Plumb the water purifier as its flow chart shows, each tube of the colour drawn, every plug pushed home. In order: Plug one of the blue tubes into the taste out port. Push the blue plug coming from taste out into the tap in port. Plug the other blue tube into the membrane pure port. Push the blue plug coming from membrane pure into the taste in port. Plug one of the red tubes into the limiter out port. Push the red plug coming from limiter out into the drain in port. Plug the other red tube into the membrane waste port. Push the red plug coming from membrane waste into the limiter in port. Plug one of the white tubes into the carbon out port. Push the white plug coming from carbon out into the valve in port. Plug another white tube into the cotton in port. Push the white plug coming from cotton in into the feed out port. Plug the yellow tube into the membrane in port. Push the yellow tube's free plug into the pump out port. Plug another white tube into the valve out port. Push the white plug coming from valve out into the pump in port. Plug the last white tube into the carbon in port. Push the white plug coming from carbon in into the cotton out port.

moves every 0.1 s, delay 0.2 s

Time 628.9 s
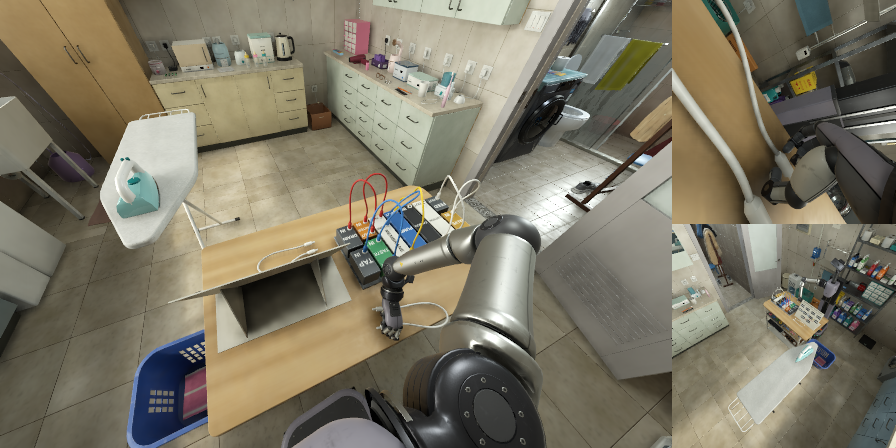C548 R538680306473596491521497402013t515521590i515557591m506536563r492534555e574575310 E472548

Ri501495500
Rt500502500i501495500
Rt500502500i501495500
Rt500499500i500499500
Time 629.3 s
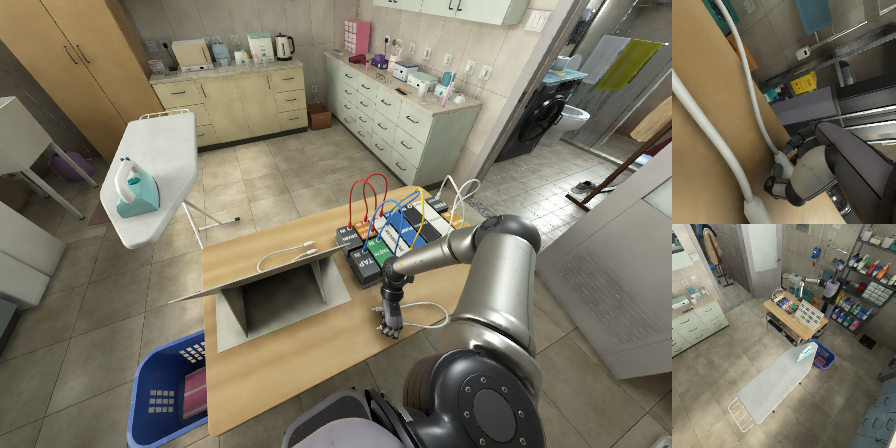C548 R538680306473596491521497402006t515526590i515551591m506536563r492534555e574575310 E472548

R500500499t500502498i500498498m500500498r500500499
Rt501505497i501496496m500500497r500500497
Ri501495497
Rt501506498i501494498m500500497r500500498
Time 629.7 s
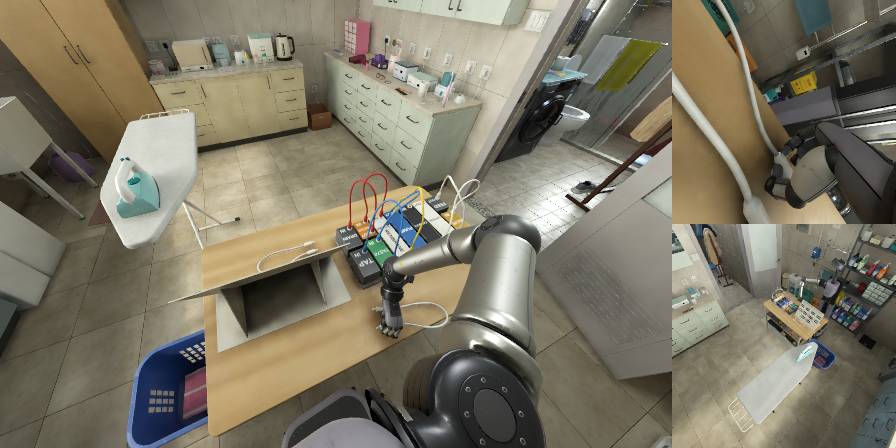C548 R538680306473596491521497402005t514525590i515549592m506536562r492534555e574575310 E472548

Rr500500498
Rm500500497r500500498
Rr500500498
Rm500500497r500500498
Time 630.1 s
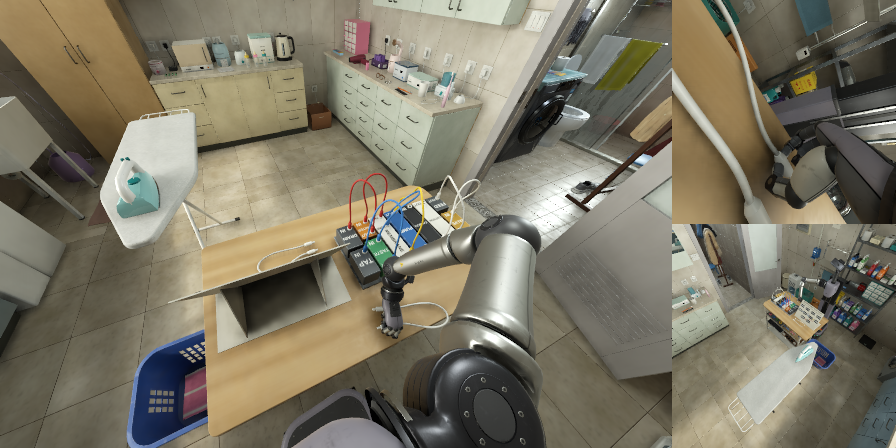C548 R538680306473596491521497402003t515527590i516548591m506537558r492534552e574575310 E472548

hold
Rm500500498r500501498
R499498500t500508497i501493496m500501498
R499494500t501513494i502488493m500501499
R500489500t502517491i503485490r500501499
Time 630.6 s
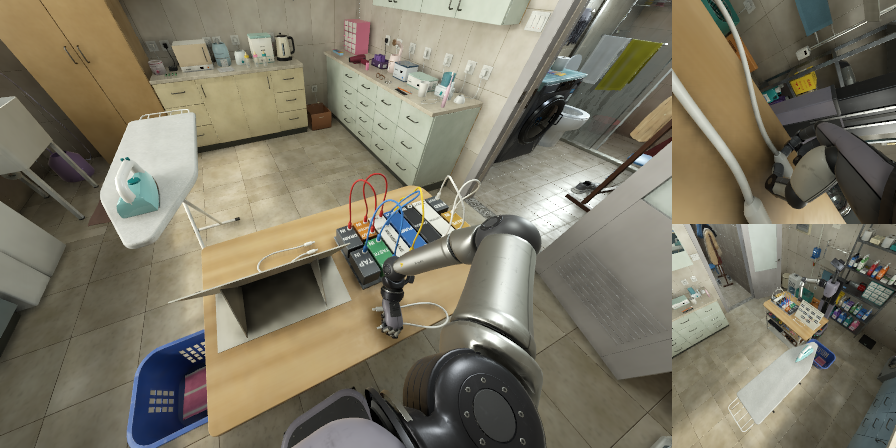C548 R538680306473596491521497402003t515527590i516548591m506537555r492534549e574575310 E472548

R503482501499499498500
R507477502498496495500i502484490m500500499
R512475506497492490500i503484490e504491498
R516477508497490487500e497492502
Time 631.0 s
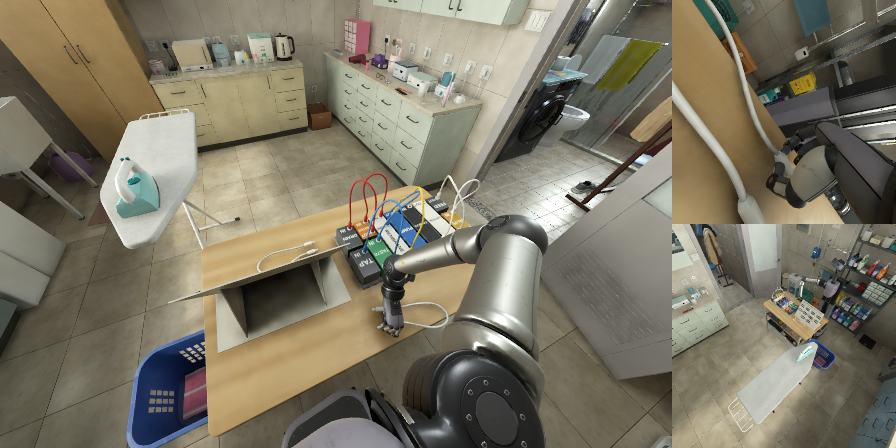C548 R538677306473596491521497402002t514528589i516548591m506537554r492535547e576574308 E472548

R513485507497492489500
hold
hold
hold
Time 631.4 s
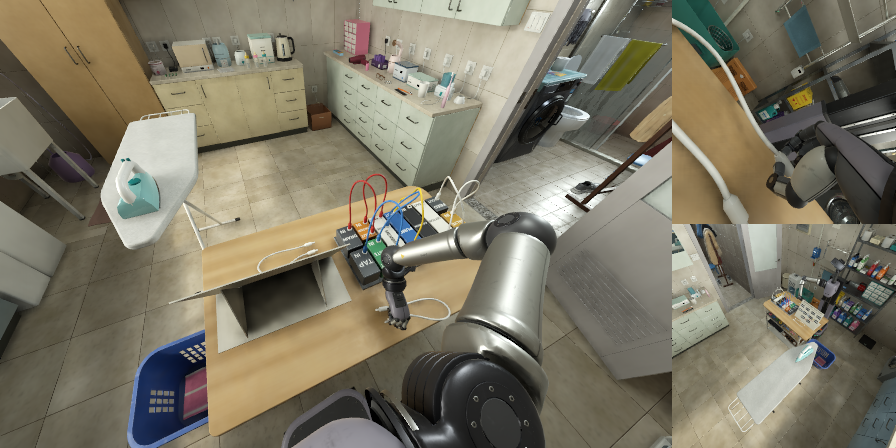C548 R544670308486598486529490405002t514528589i515548591m506537553r492536547e576572308 E472548

R500499499
R501498500500499498500
R508492503500495493500
R515486507499490487500
R521481510499487483500
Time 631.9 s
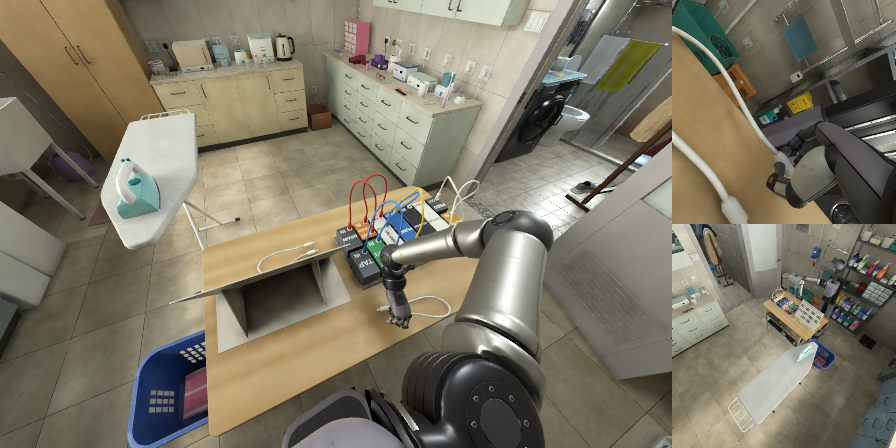C548 R544670309488598484530489405002t514528589i515548591m506537553r492536547e575571309 E472548

R524480511499486481500
R525479511500486480500
R525479511501486480500
R524479510502486480500
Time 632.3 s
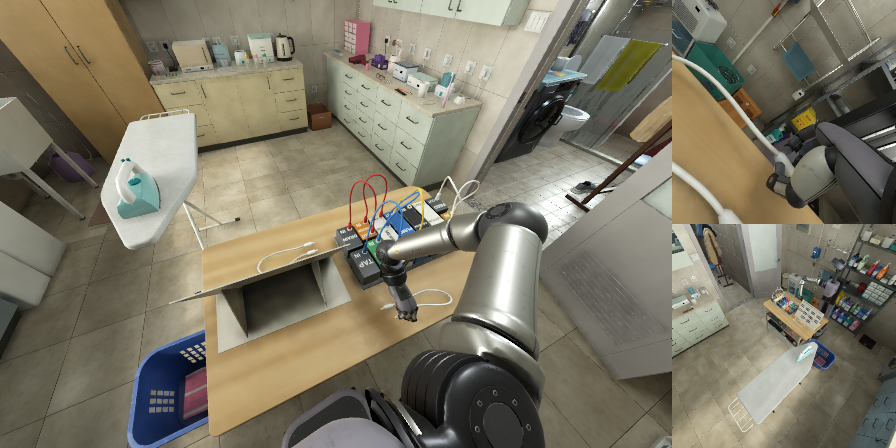C548 R551665311507598483540482410002t514528589i515548591m506537553r492536547e572568311 E472548

R524480509503485481500
R524480509504485481500
R525480509505485481500
R525480509507485481500
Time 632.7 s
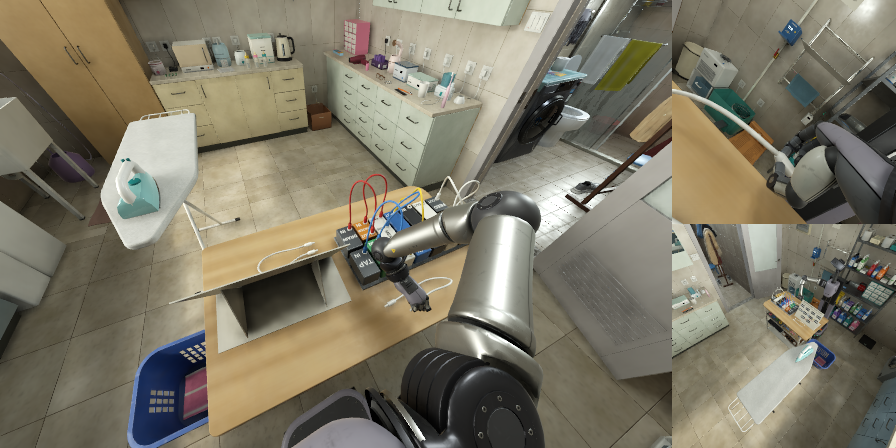C548 R561658315531594488549473417002t514528589i515548591m506537553r492536547e568564313 E472548

R525480509508485482500
R525480509508486482500
R525480509509486483500
R525481508510485483500t503515493i504483489r500501499
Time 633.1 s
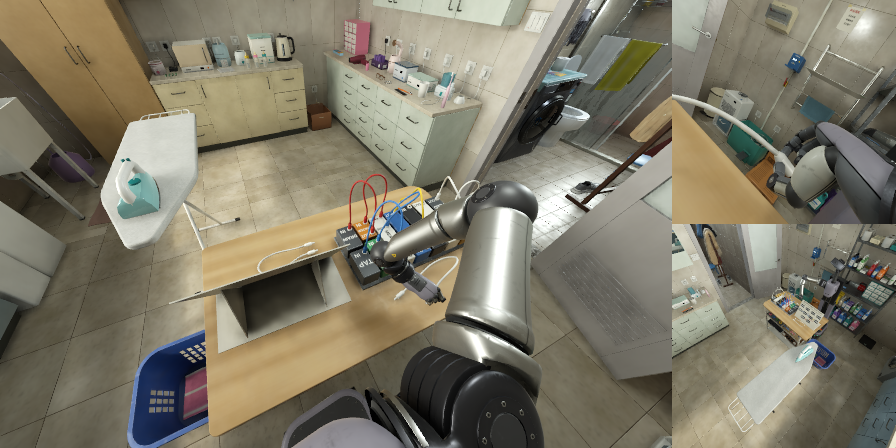C548 R571651319552585502557467425002t514528589i515548591m506537553r492536547e565560314 E472548

R526480508511485484500
R530478509510484484500
R534473510509485484500
R541468511507484484500
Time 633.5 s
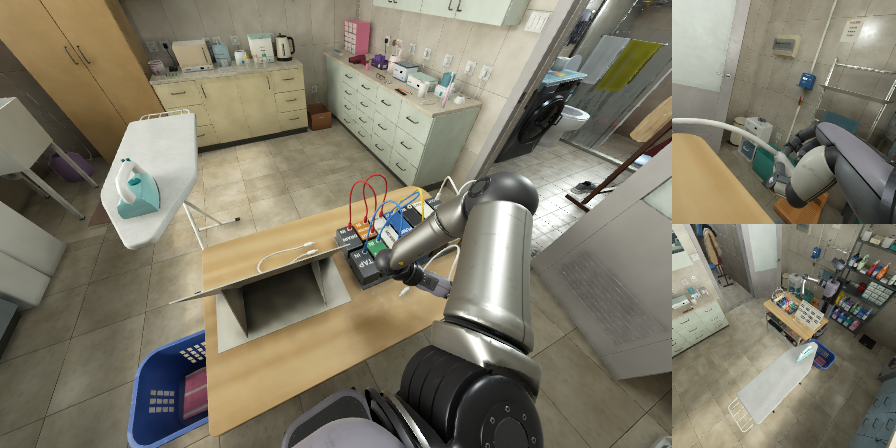C548 R580644323565572522563464431002t514528590i515548592m506537553r492536547e563556314 E472548

R546463512506484484500
R550460513505484483500
R551458513505485483500
R552458514505486482500
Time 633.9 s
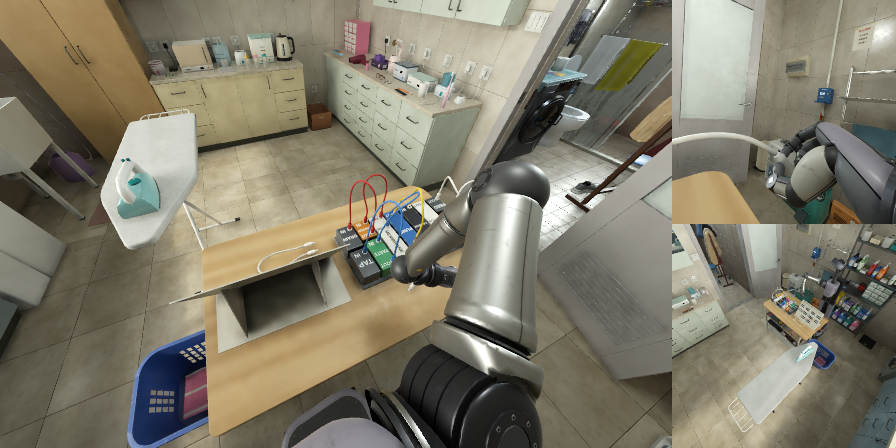C548 R594634328571557541568458440002t514528590i515548592m506537553r492537546e562550312 E472548

R552458514505486483500
R552458515505486483500
R550459515505486484500
R543464516505484486500
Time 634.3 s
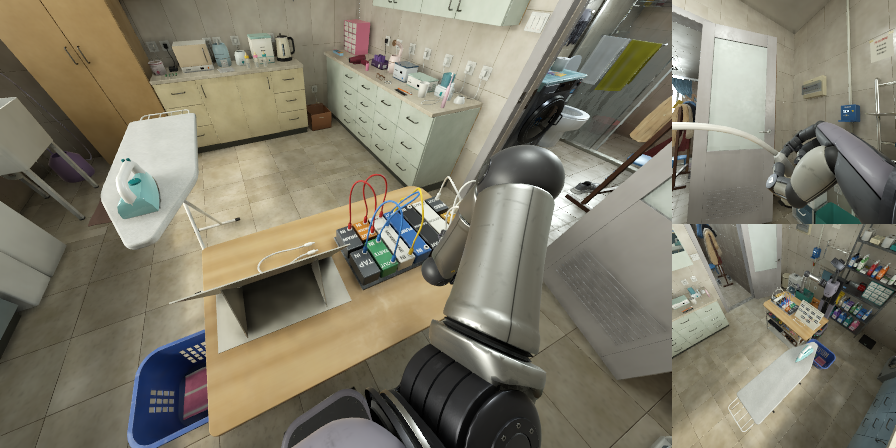C548 R612619333573540556568447449002t514528590i515548592m506537553r492537546e560544311 E472548

R534470517504482490500
R523477519503480494500
R515481520501478497500
R511484521501477499500
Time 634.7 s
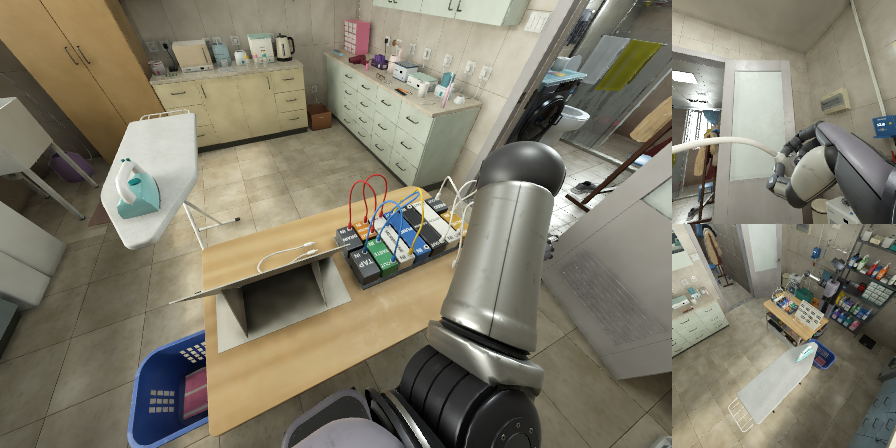C548 R627606340566525571567439459002t514528590i515548592m506537553r492537546e559543311 E472548

R509485521500476500500
R509485522500476500500
R509485522500476500500
R510485522500476500500
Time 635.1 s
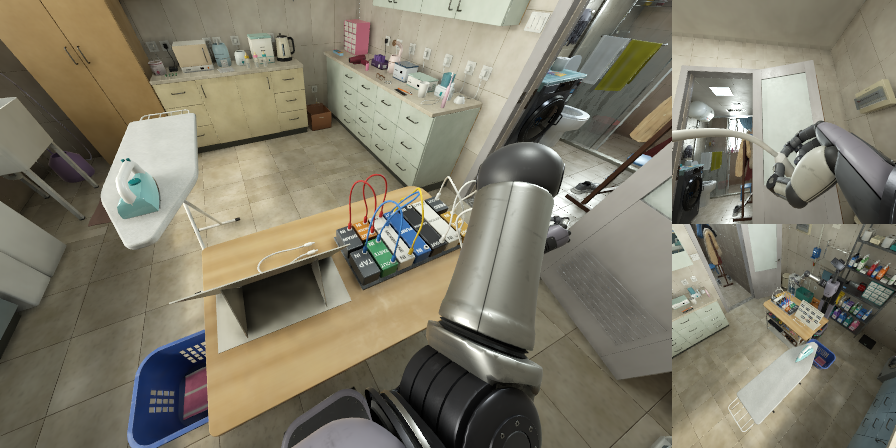C548 R631600348545522586574437477002t514528590i515548592m506537553r492537546e560543311 E472548

R510485522500476500500
R510485522500476500500
R509486521500478500500
R507488517500482500500
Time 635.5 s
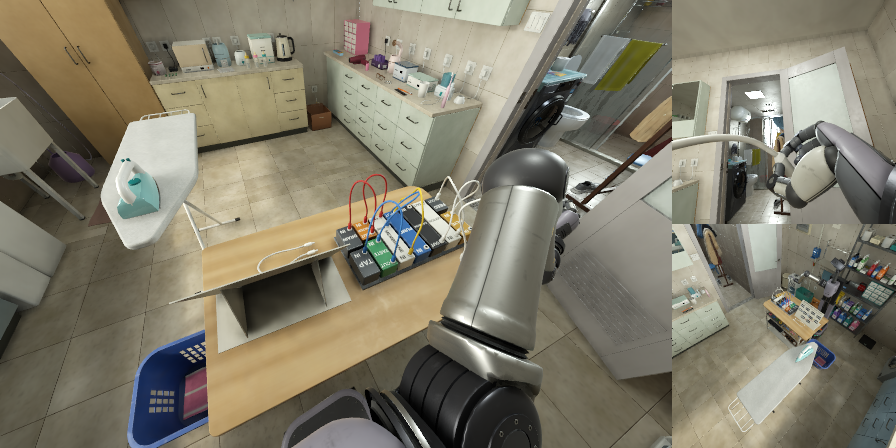C548 R634596356519522596578437499002t514528590i515548592m506537553r492537546e563545310 E472548

R504491513500486500500
R502494507500492500500
hold
hold
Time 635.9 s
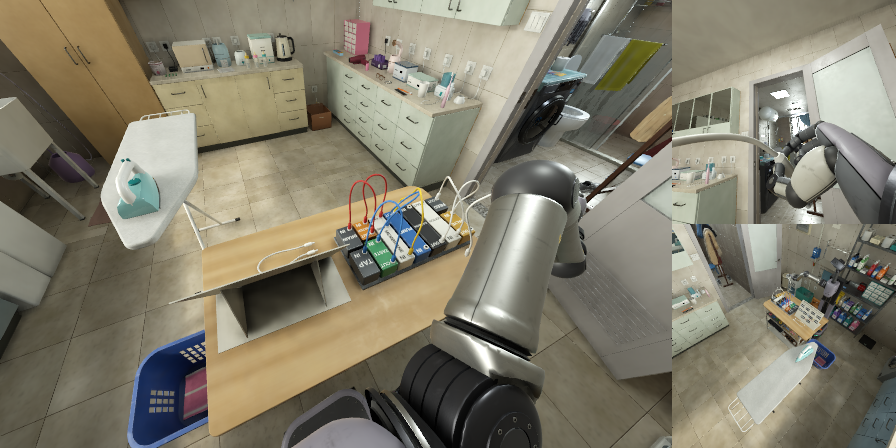C548 R636592362497522597576437517002t514528590i515548592m506537553r492537546e567549309 E472548

hold
hold
hold
hold
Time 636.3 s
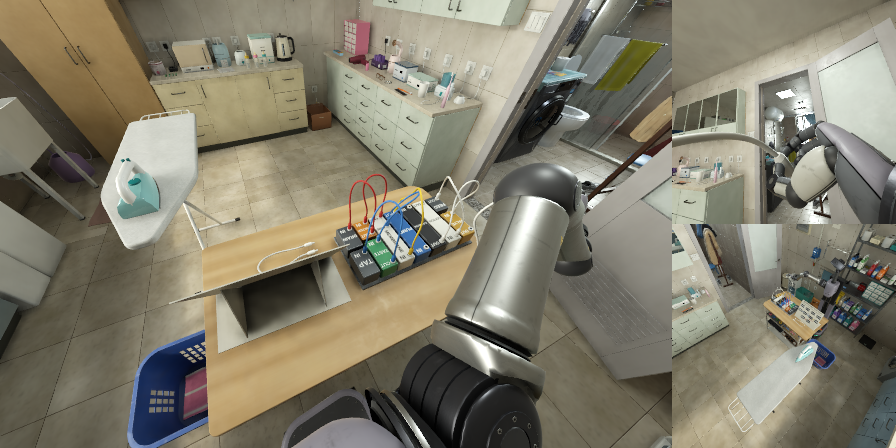C548 R636591363493522597575437520002t514528590i515547592m506537553r492537546e568549309 E472548

hold
hold
hold
hold
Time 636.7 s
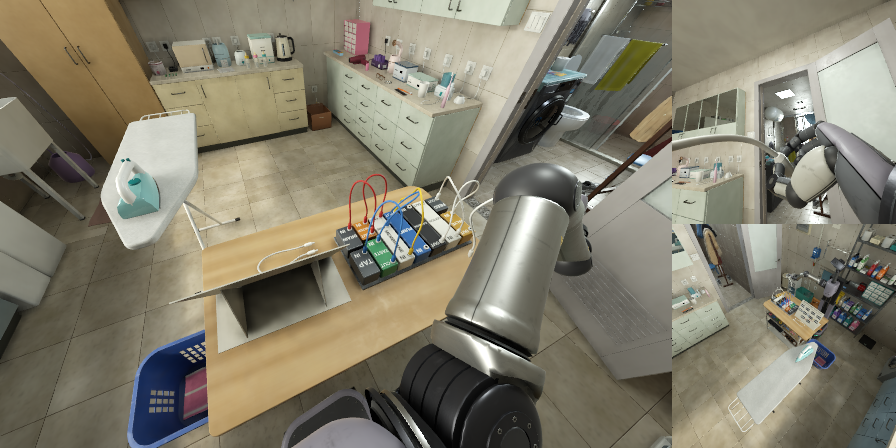C548 R636591363493522597575437520002t514528590i515547592m506537553r492537546e568549309 E472548

hold
hold
hold
hold
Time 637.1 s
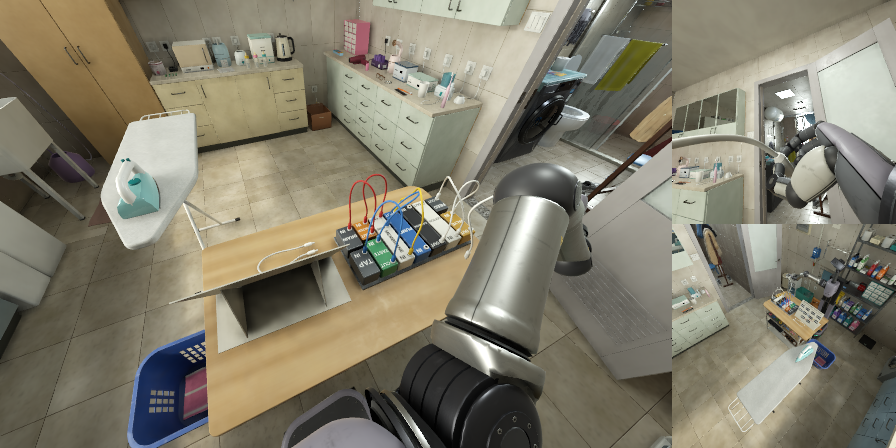C548 R636591363493522597575437519002t514528590i515547592m506537553r492537546e568549309 E472548

Rt505517492i504484488
hold
hold
hold
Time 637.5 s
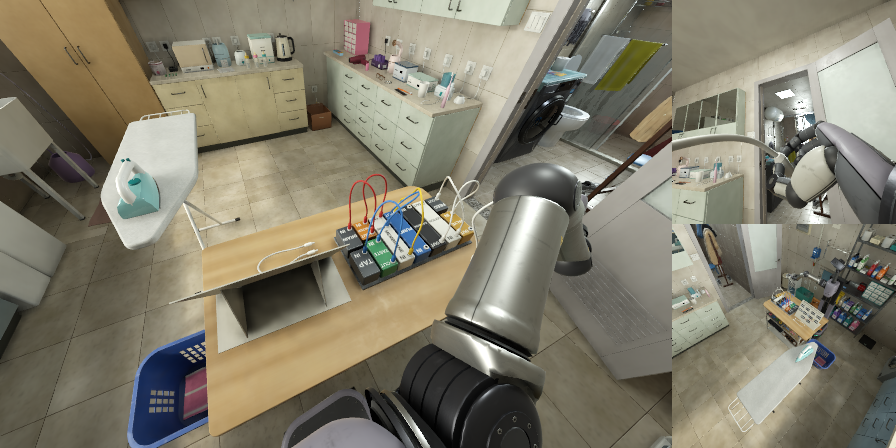C548 R636591363493522597575437519002t514528590i515547592m506537553r492537546e568549309 E472548

hold
hold
hold
hold
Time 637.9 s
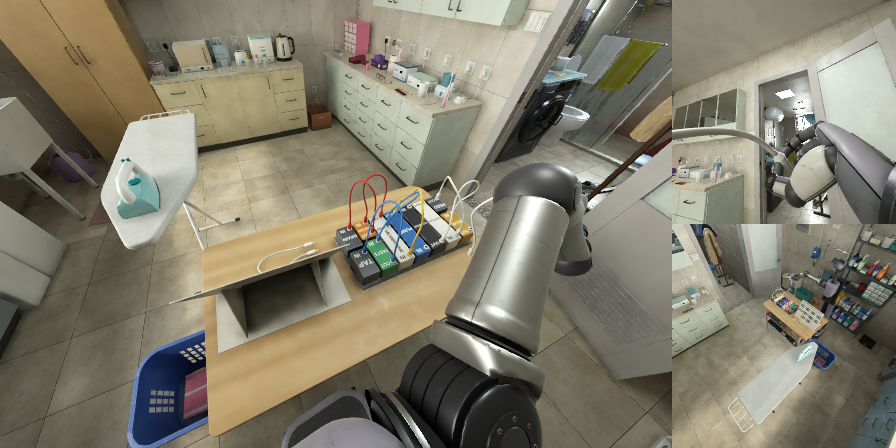C548 R636591363493522597575437519003t516527590i515547591m506537553r492537546e568549309 E472548

hold
hold
hold
hold
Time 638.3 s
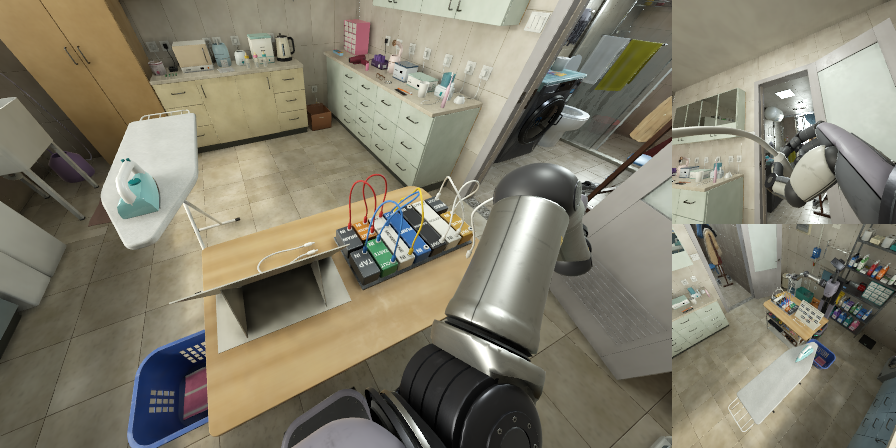C548 R636591363493522597575437519003t516527590i516547591m506537553r492537546e568549309 E472548

hold
hold
hold
hold
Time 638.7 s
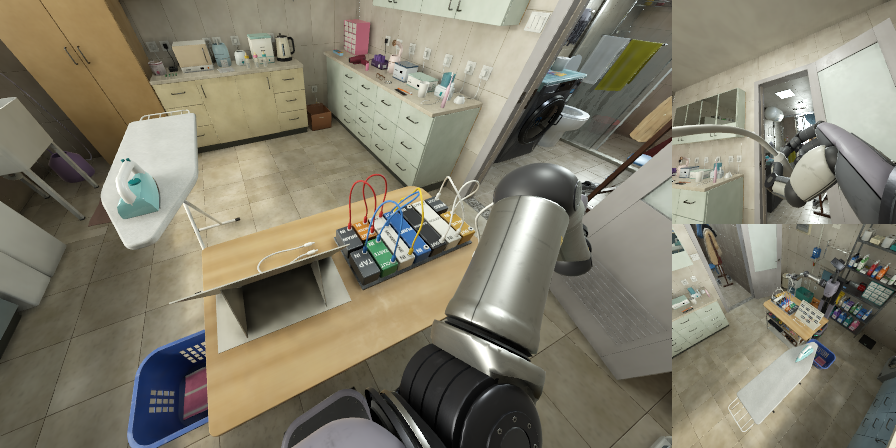C548 R636591363493522597575437519003t516527590i516547591m506537553r492537546e568549309 E472548

hold
hold
hold
hold
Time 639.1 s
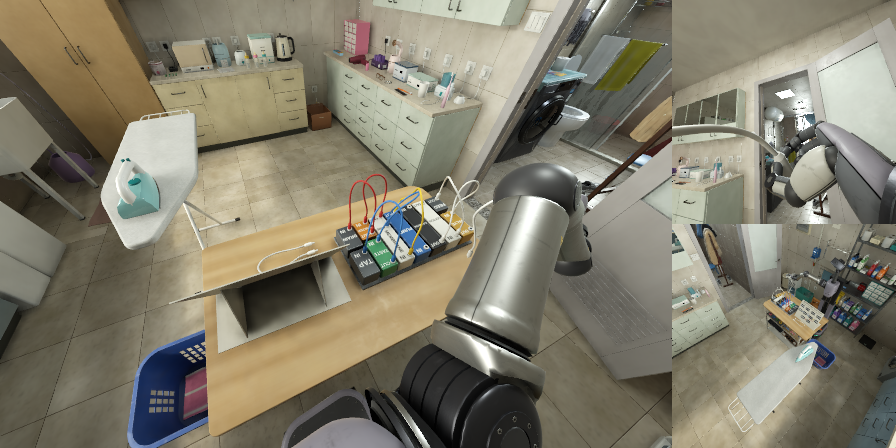C548 R636591363493522597575437519003t516527591i516547591m506537553r492537546e568549309 E472548

hold
hold
hold
hold
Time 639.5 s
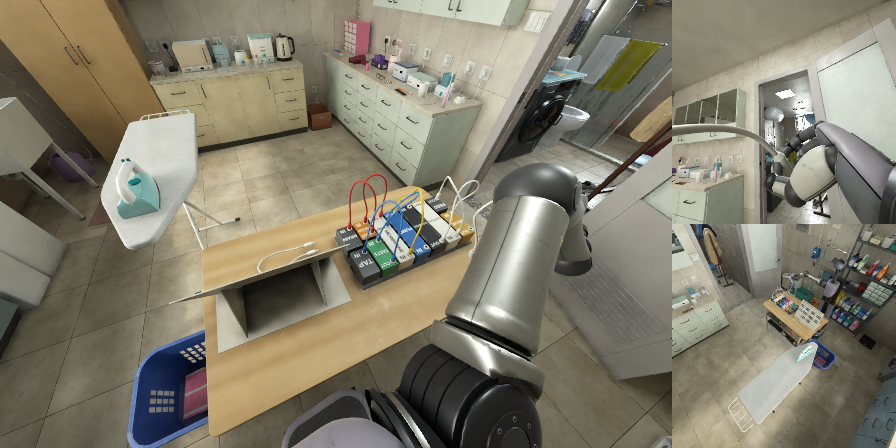C548 R636591363493522597575437519003t516527591i516547591m506537553r492537546e568549309 E472548

hold
hold
Rt501518491i503485490
hold
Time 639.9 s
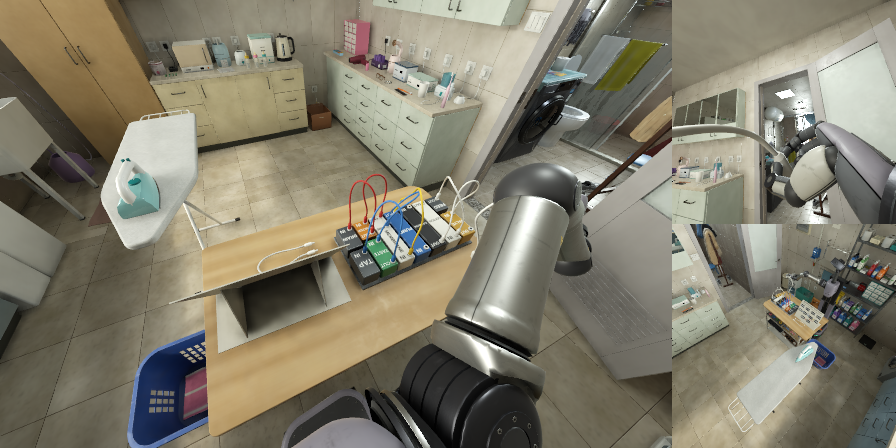C548 R636591363493522597575437519003t516527591i516547591m506537553r492537546e568549309 E472548

hold
hold
hold
hold
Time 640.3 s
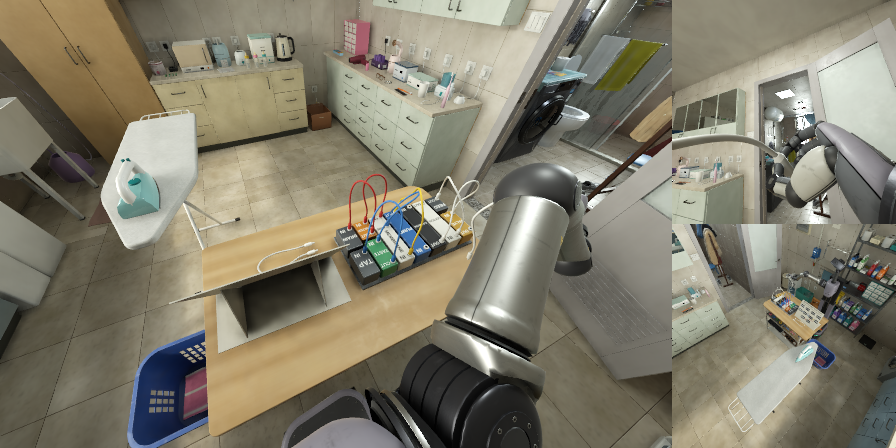C548 R636591363493522597575437519003t514527591i516547591m506537553r492537546e568549309 E472548

hold
hold
hold
Rt505517491i503485489
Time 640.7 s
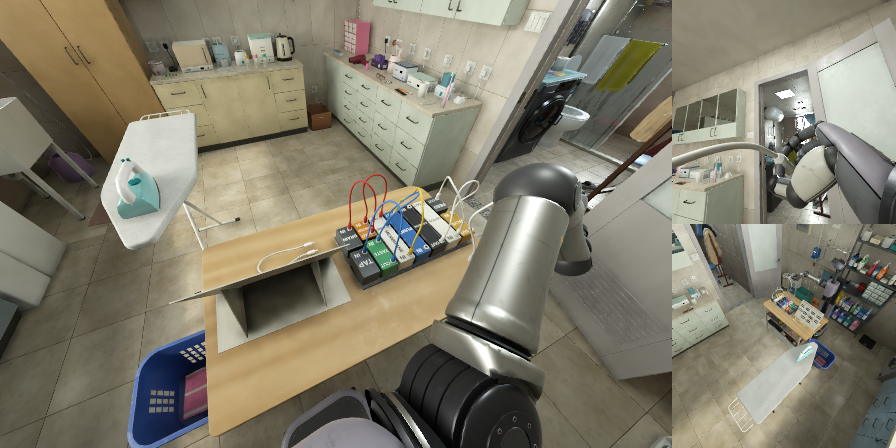C548 R636591363493522597575437519002t513527590i516547591m506537553r492537546e568549309 E472548

hold
hold
hold
hold
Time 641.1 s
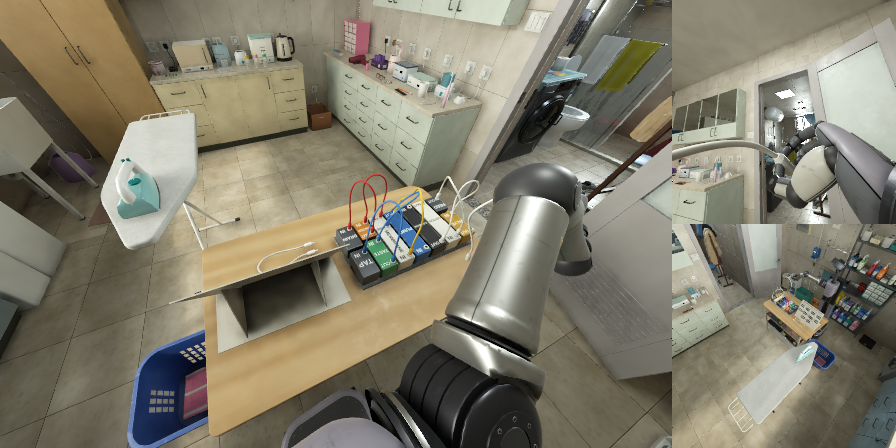C548 R636591363493522597575437519003t513527590i516547591m506537553r492537546e568549309 E472548

hold
hold
hold
hold
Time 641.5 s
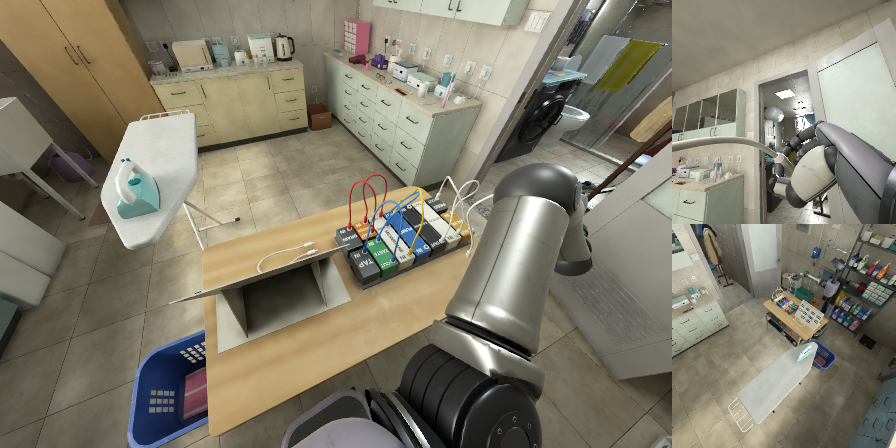C548 R636591363493522597575437519003t514527590i515547591m506537553r492537546e568549309 E472548

hold
hold
hold
hold
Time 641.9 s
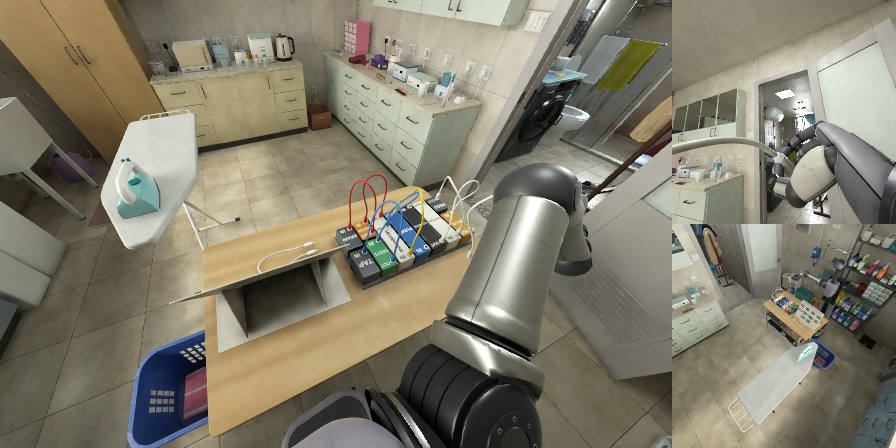C548 R636591363493522597575437519003t514527590i515547591m506537553r492537546e568549309 E472548

hold
hold
hold
hold
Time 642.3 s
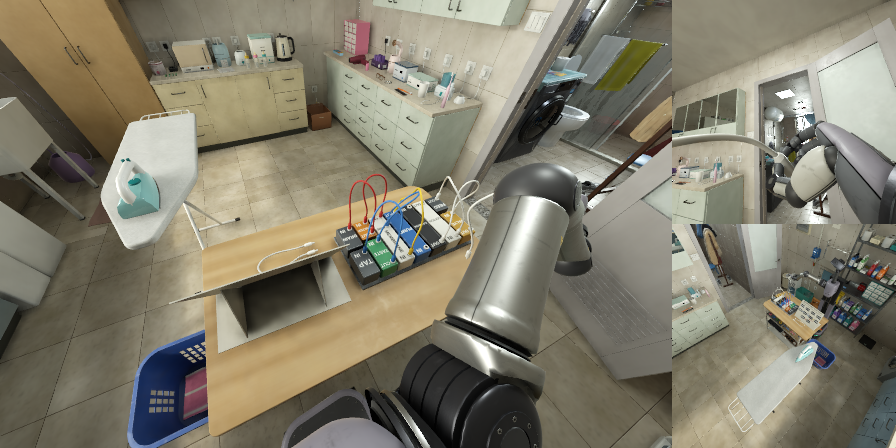C548 R636591363493522597575437519003t514527590i515547591m506537553r492537546e568549309 E472548

hold
hold
hold
hold
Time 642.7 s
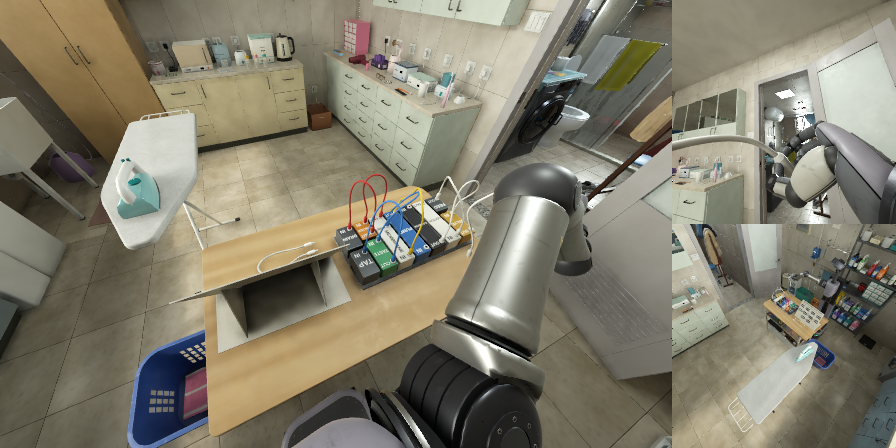C548 R636591363493522597575437519003t515527590i515547591m506537553r492537546e568549309 E472548

hold
hold
hold
hold
